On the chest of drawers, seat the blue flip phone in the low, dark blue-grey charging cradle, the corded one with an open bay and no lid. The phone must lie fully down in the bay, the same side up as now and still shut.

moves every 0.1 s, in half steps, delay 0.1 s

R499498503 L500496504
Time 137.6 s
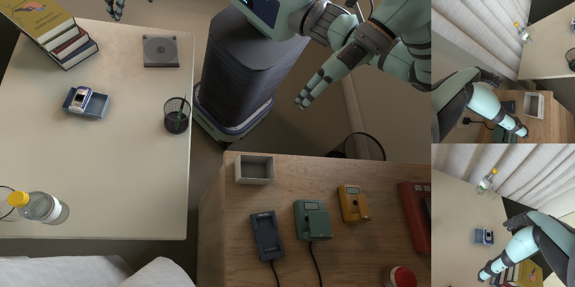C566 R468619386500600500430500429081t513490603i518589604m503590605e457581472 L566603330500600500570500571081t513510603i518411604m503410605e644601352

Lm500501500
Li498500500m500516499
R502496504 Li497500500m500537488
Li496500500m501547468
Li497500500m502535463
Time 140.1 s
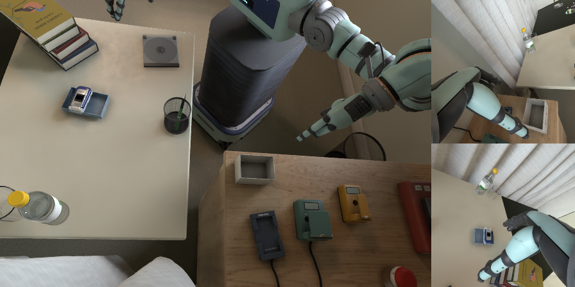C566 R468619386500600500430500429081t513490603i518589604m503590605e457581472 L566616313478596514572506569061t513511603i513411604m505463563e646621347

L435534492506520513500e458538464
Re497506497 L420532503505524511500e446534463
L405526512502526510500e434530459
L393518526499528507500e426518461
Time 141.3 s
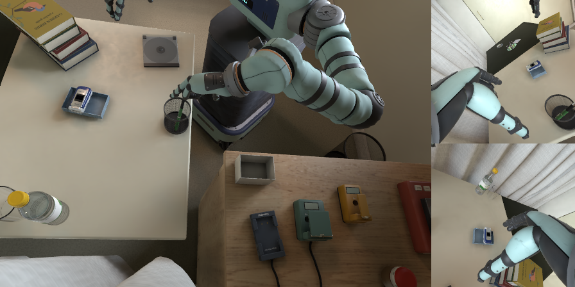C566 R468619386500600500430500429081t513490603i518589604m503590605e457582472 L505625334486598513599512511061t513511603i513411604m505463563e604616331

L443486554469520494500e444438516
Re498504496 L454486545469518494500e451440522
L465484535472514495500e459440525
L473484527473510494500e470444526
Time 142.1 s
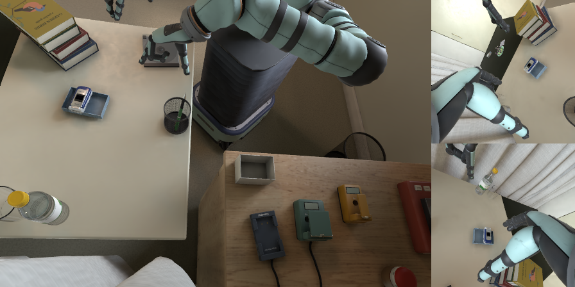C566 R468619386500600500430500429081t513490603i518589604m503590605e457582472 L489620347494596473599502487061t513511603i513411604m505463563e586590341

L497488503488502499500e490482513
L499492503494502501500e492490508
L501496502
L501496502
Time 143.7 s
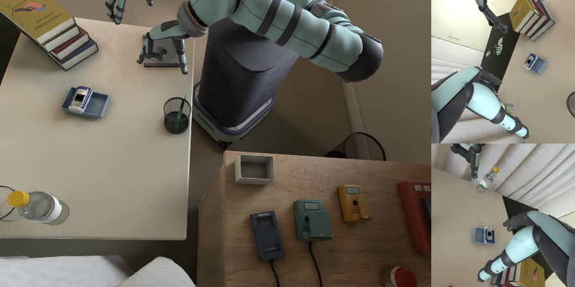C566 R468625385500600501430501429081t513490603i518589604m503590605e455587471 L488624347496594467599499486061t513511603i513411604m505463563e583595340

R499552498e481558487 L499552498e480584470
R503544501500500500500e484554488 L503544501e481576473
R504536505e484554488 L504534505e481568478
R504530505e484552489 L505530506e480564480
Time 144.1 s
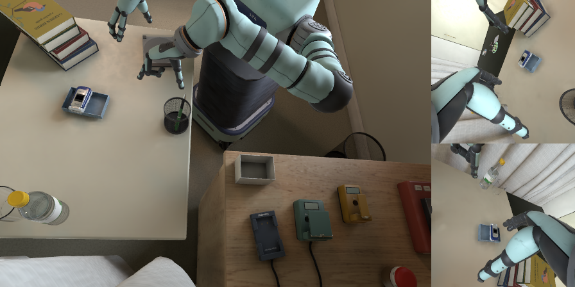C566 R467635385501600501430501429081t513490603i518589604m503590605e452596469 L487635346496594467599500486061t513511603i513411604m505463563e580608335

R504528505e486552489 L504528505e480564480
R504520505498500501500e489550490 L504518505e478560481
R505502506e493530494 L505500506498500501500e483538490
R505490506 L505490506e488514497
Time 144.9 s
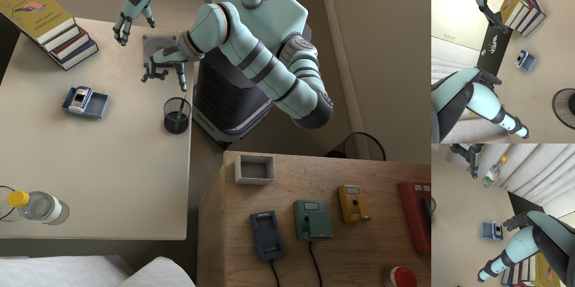C566 R469640386500600500430500429081t513490603i518589604m503590605e449608468 L489639348495594466599500486061t513511603i513411604m505463563e576623331

R492498508 L482506504t500494501i500506501
R488492523 L463512510t500491501i500511501
R481490535 L439520516t500492501i500504500
R473488543 L420526518t500494500
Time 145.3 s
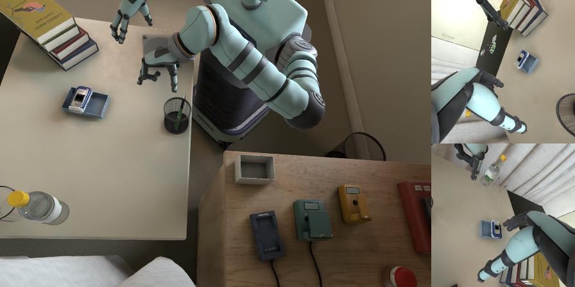C566 R466639389500600500430500429081t513490603i518589604m503590605e449608471 L483641349496594467599500486049t513503604i513422606m505463563e572623331

R467486550e485518544 L410532518t500495500i500502499
R465482555e481524546 L405538518t500495500i500505500
R465482555 L405540518t500499500i499500500
R465482555 L408540519t500499500i500501500
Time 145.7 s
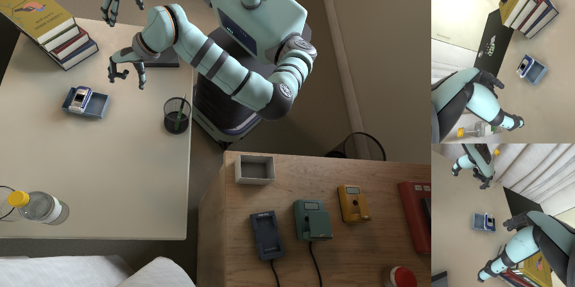C566 R458636402500600500430500428081t513490603i518589604m503590605e445612485 L460650354496594467599499486041t513497604i513424605m505463563e551628339

R468484551 L408544519i500501500
R472486545 L408546519
R477488537e494520527 L413552517
R484488529e494518516 L417556515
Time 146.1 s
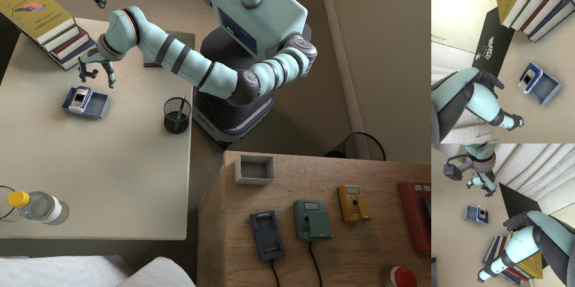C566 R452634411500600500430500428081t513490603i518589604m503590605e445615493 L442659358497594467599499486040t513497604i513425605m505463563e537633348

R492492517 L425560514
L440562513497498503500
R503496501 L460560509
L480550504
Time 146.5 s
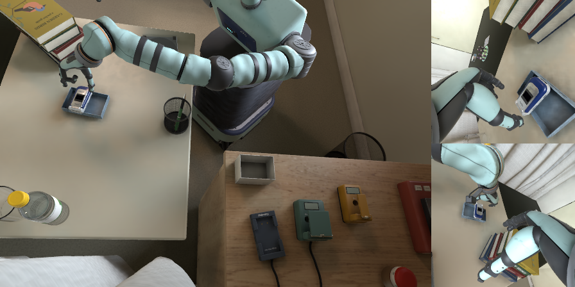C566 R450633414500600500430500429081t513490603i518589604m503590605e444617496 L425675361497594466599499487040t513497604i513425605m505463563e522643366

L495532502
hold
L504500500
hold
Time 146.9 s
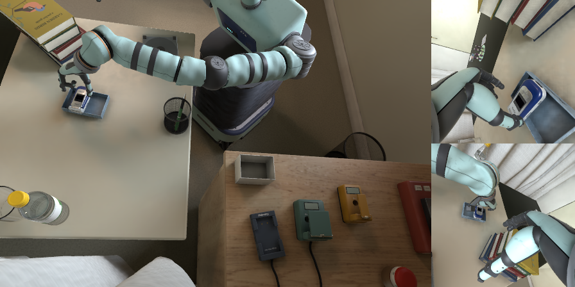C566 R450633414500600500430500429081t513490603i518589604m503590605e444617496 L424679361496594466599500487040t513497604i513425605m505463563e522645367

hold
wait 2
R506494499 L509496500
hold
hold
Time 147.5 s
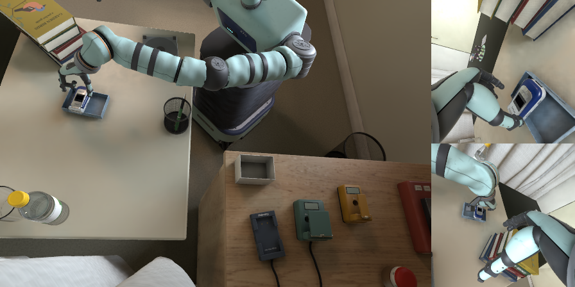C566 R450632414500600500430500429081t513490603i518589604m503590605e444617496 L424679361496594466599500487040t513497604i513425605m505463563e522646366

L504498500
hold
L505502502
L504514505500502500500
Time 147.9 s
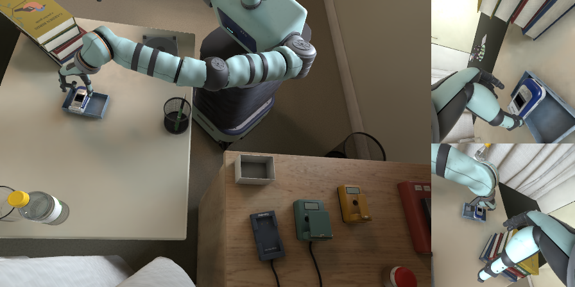C566 R450632414500600500430500429081t513490603i518589604m503590605e444617496 L424680361496594466599500487040t513497604i513425605m505463563e522646366

L504528505
L503534503501502502500
L503532503t500497500i500503500
L505524502t500496500i500504500m500500499
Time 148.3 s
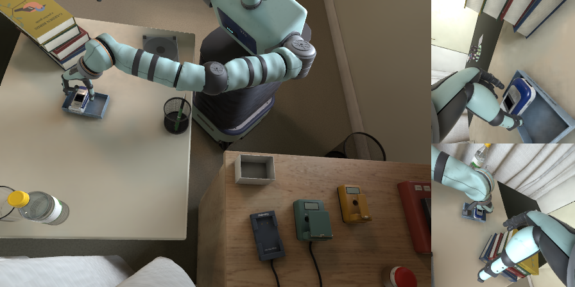C566 R450632414500600500430500429081t513490603i518589604m503590605e444617496 L424687362495594466599500485040t513497604i513425605m505463563e522649365

L505516502t499500500i499500500
Lt500497500i500503500
Lt500499500i500500499
Lt501500500i500500499m500500501
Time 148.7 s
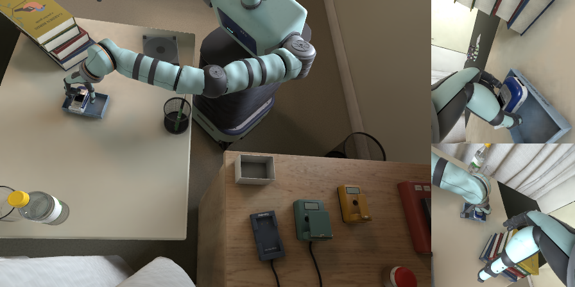C566 R450632414500600500430500429081t513490603i518589604m503590605e444617496 L424690362495594466599500485035t513494604i513428605m505463562e522651365

Lt500495500i500504500
Lt500490500i500510501
Lt500492500i500509501
Lt500496500i500506500m500500499
Lt500489499i501512498m500500497
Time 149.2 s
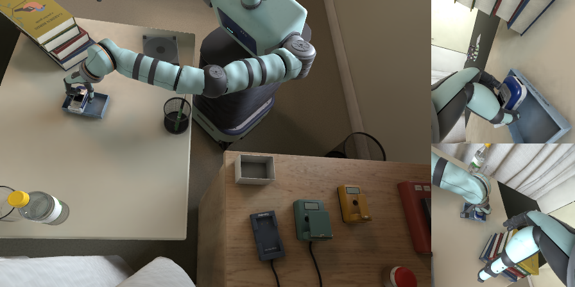C566 R450632414500600500430500429081t513490603i518589604m503590605e444617496 L424690362495594466599500485025t513487605i513435606m505463563e522651365

Lt501482496i502519495
Lt501482496m500500497
Lt501479495i502520495m500500497
hold
Lm501500497
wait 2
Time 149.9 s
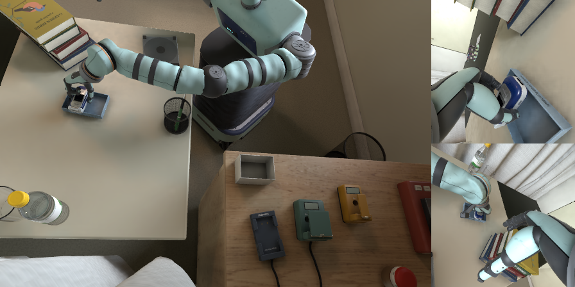C566 R450632414500600500430500429081t513490603i518589604m503590605e444617496 L424690362495594466599500485023t513486604i512437605m506463556e522651365

Lm500500498
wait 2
L505478502m500499498
L505456502
L510436498e498468510
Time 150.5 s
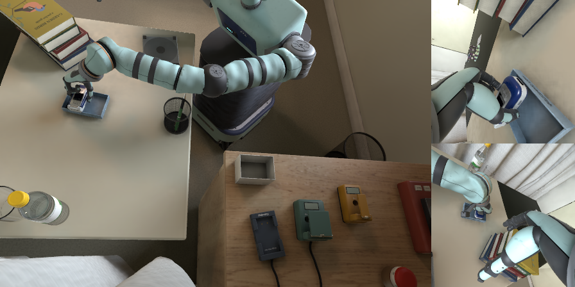C566 R450632414500600500430500429081t513490603i518589604m503590605e444617496 L424686362495594466599500485023t513486604i512437605m506462553e522649365

L519426494e505462498
L543426479500498500500e527464462
L567434459500496500500
L580442449500494500500
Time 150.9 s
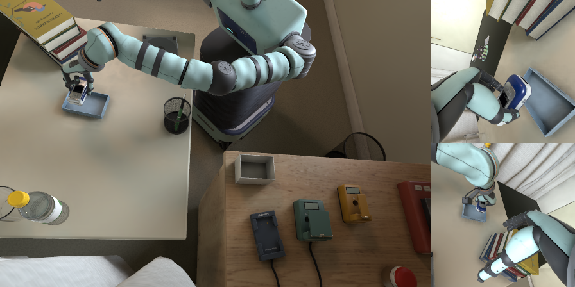C566 R450632414501600500430500429081t513490603i518589604m503590605e444617496 L430673358495594466599500486023t513485604i512437605m506462553e526642361

L586450446502494499500
L588454447502494499500
L588458447499494498500
L587462446501494497500
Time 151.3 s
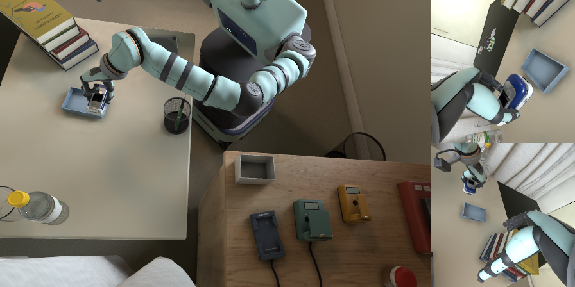C566 R450632414500600500430500429081t513490603i518589604m503590605e444617496 L450661345496594465600501491023t513485604i512437605m506462553e545636340

L588464443502494499500e573482458
L590466442501494497500
L591468444501494497500
L589474445502494499500
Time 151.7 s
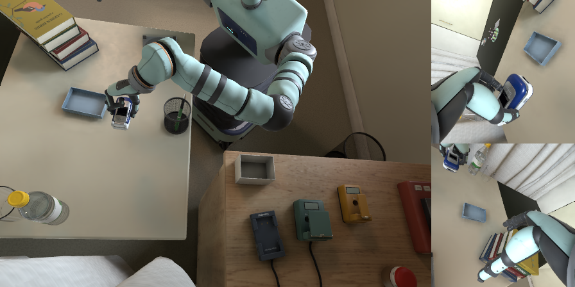C566 R451632414500600500430500428081t513490603i518589604m503590605e445617496 L466655333497594465600501495023t513485604i512437605m506462553e558633333

L590476442499494498500
L590478442499494498500
L591480444502494499500
L593484443502494499500
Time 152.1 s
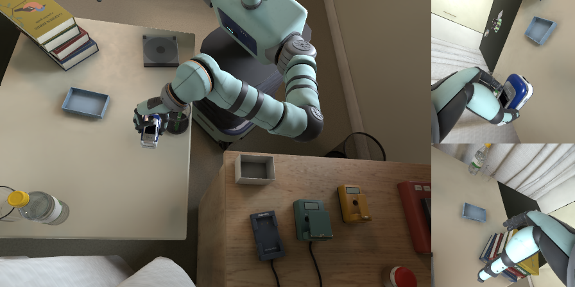C566 R450632414500600500430500429081t513490603i518589604m503590605e444617496 L485651320499594465600501499023t513485604i512437605m506462553e576632327

L592486441499494498500
L592490441499494498500
L591492444501494497500
L591494444502494499500
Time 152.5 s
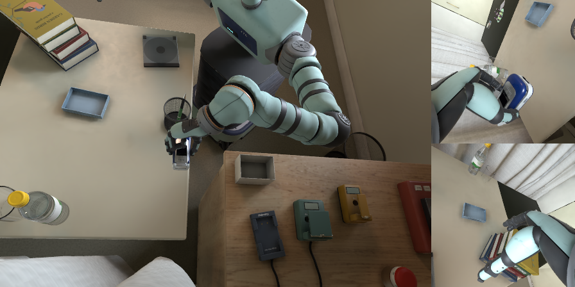C566 R451632414500600500430500429081t513490603i518589604m503590605e444617496 L505649307500594465600501503023t513485604i512437605m506462553e594633325

L590496442500494500500
L590496442499494498500
L591496444499494498500
L589496445500494500500
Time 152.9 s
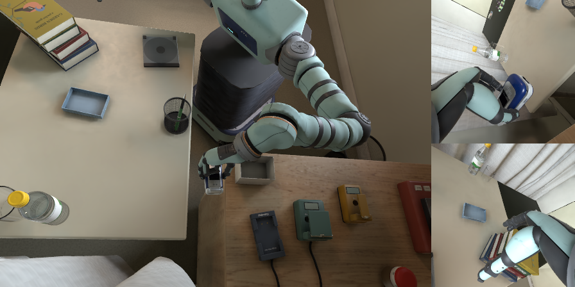C566 R451632414500600500430500429081t513490603i518589604m503590605e444617496 L527648291502594465600501508023t513485604i512437605m506462553e613635329

L589496445500494500500
L591500444499494498500
L589502445499494498500
L589506445500494500500
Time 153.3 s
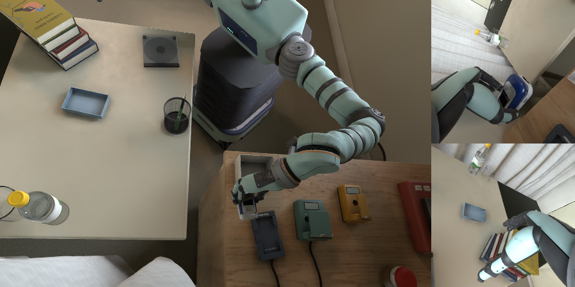C566 R451632414500600500430500429081t513490603i518589604m503590605e444617496 L544649279503594465599501512023t513485604i512437605m506462553e621635332

L588514447498494501500
L579530452497494499500
L567548459499496498500
L539562478
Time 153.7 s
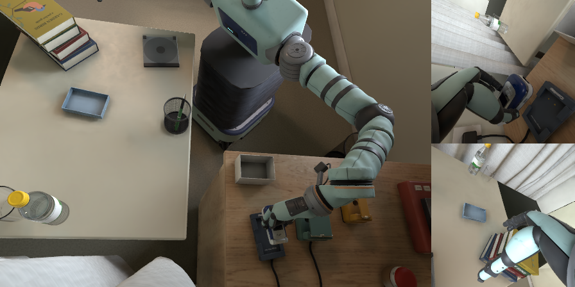C566 R451632414500600500430500429081t513490603i518589604m503590605e444617496 L564657266504594465599501515023t513485604i512437605m506462553e630635337

L514568496
L502558504
L500540504
L501518502
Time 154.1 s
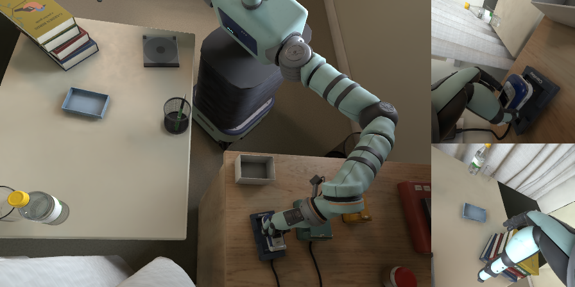C566 R451632414500600500430500429081t513490603i518589604m503590605e444617496 L565669265505594465599501516023t513485604i512437605m506462553e632636338

L499502503
hold
hold
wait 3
L495496504
